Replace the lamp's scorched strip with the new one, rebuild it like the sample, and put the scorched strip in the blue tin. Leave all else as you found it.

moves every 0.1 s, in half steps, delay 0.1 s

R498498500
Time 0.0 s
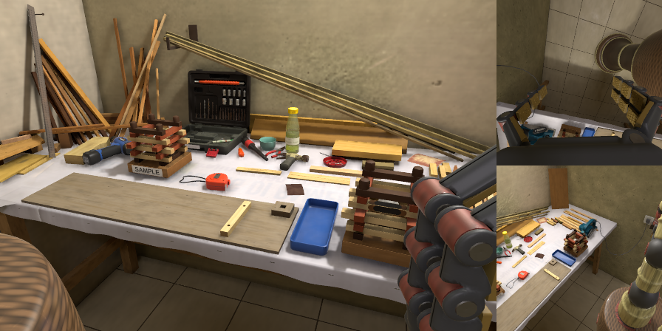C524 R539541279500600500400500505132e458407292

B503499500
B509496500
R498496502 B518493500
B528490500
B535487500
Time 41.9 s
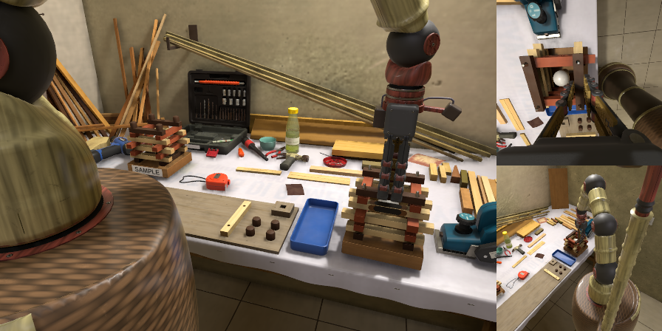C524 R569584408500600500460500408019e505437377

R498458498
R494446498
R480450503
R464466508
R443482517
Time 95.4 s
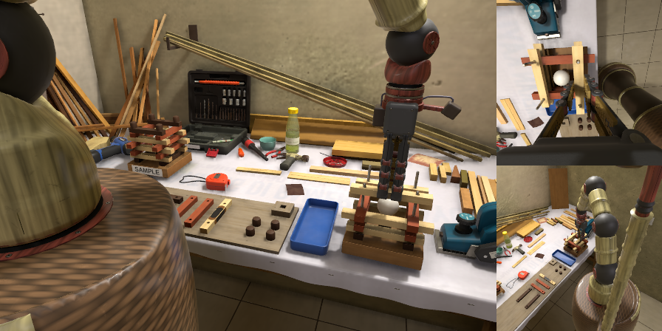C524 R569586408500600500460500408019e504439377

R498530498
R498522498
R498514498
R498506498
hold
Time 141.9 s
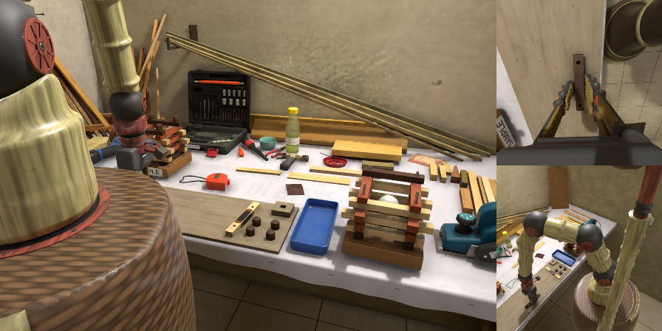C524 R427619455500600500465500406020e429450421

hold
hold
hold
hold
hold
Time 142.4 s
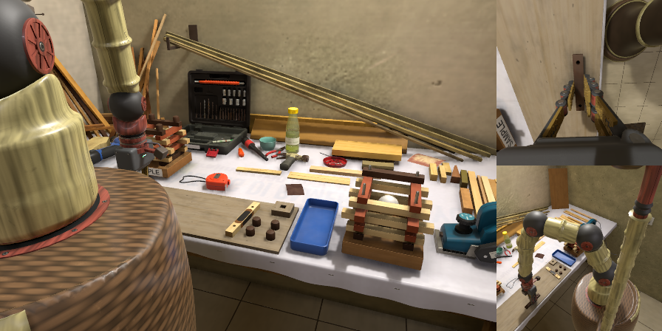C524 R427619455500600500465500406019e429450421

hold
R502486498
R502472498
R506442496
R512418493
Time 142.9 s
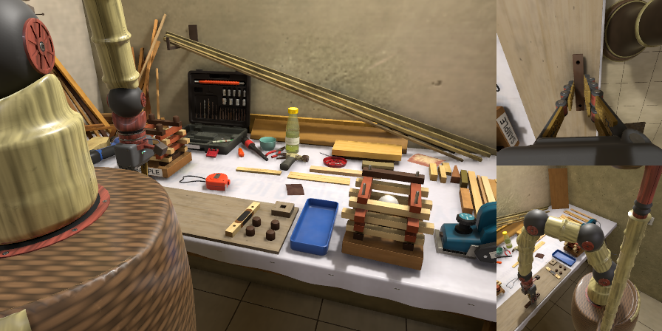C524 R427615455500600500465500406019e429448420

R529404488
R547402481
R563406478
R575414475
R581420473498502498500
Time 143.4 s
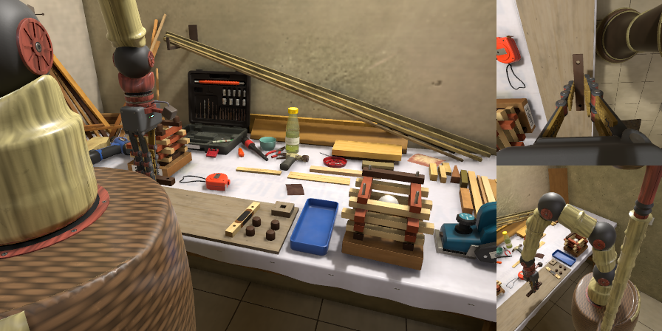C524 R440589451499600501465501406019e437426401

R584424471
R590434468
R596448466
R604468464498502498500
R610484465
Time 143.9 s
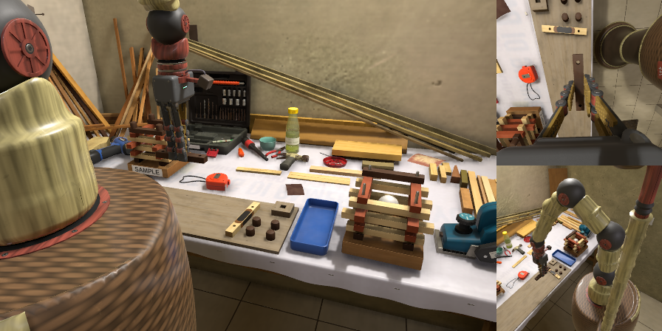C524 R464574443499600501464500407019e447417387

R610496463500502498500
R610498463500504498500
R610498461
R610498461
R608498461498502496500
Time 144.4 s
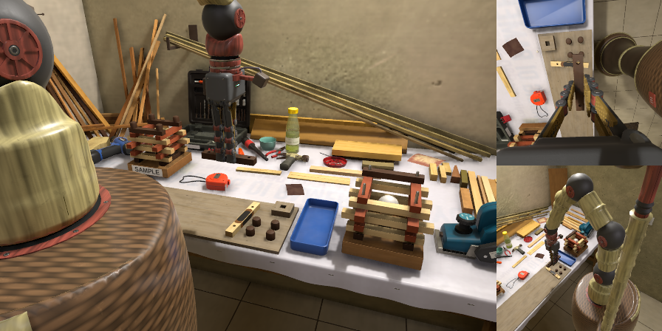C524 R492573433498600501462500407019e460418383

R608498461
R608498461
R608498461500502498500
R608498461
R608498461
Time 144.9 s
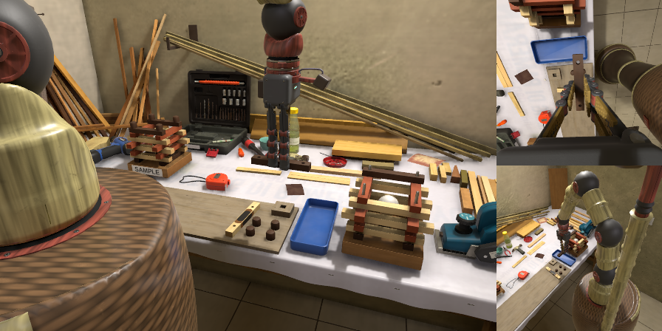C524 R521573424499600501461500408019e474421380

R608498461
R608498463
R606498462500502498500
R606498462
R602498464
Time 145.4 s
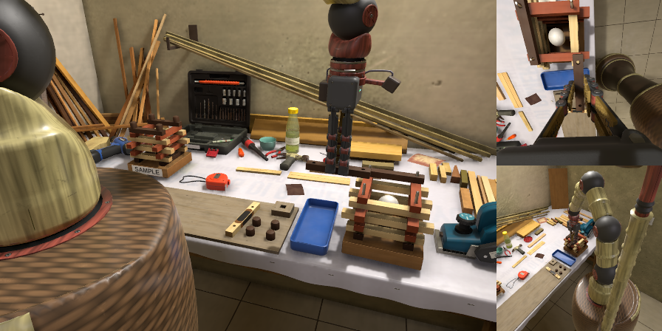C524 R550573414499600501460500408019e489427376

R592500466498500496500
R576506471
R557510479
R535510486
R519506491
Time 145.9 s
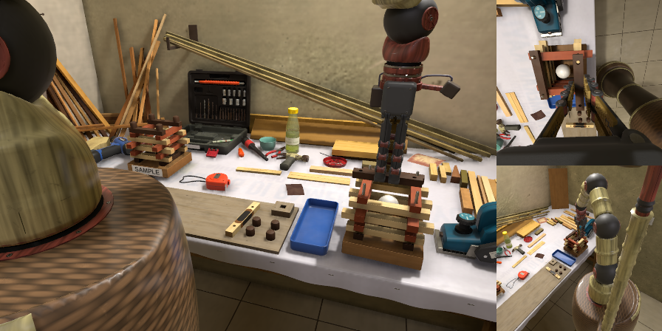C524 R567576408500600500460500408019e498433375

hold
R500498496
hold
hold
hold
hold
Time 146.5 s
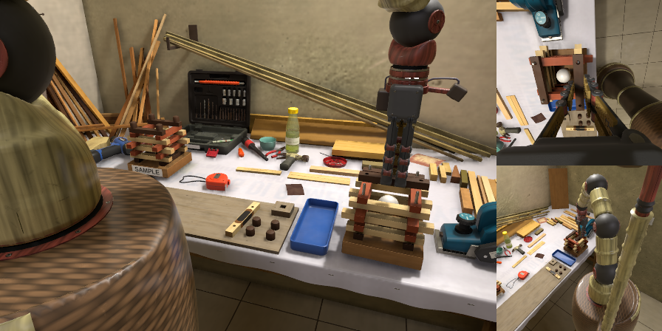C524 R569577407500600500460500408019e500434375

R496496498
R494496498
hold
R496496498
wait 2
R498500498
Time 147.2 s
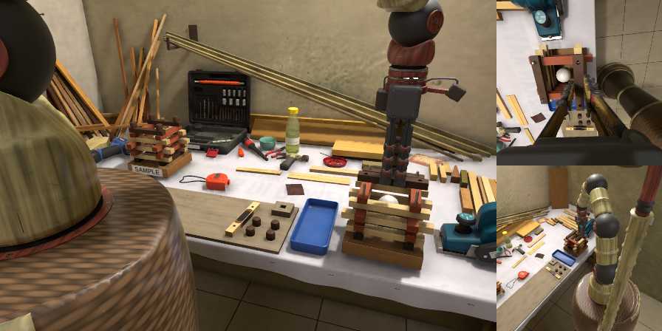C524 R569576408500600500460500408019e500434375

R498504498
R498506498
R498506498
R496506498
R496506498
